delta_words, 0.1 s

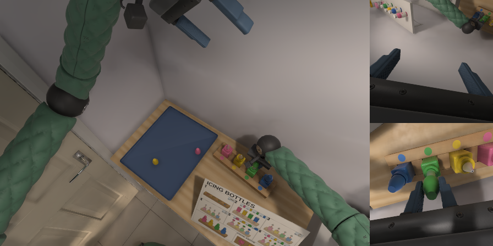R 274 1002 334, 0 100 0, -73 0 68, 28. L 47 258 324, 72 67 -18, -48 68 55, 110. Base. Camera 1169, -5 87 49, 100 6 0

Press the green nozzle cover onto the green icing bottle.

R down 3 near 1 close 9 L near 1 B500500500
